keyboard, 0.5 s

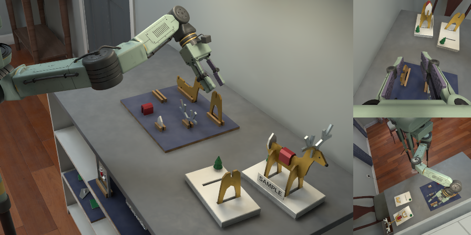R 129 683 1255, 51 67 -54, -72 0 -69, 42. Base. Camera 1677, 1 55 84, 100 -1 0

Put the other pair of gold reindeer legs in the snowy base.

> d2 f13 w36 i1 e12 j1
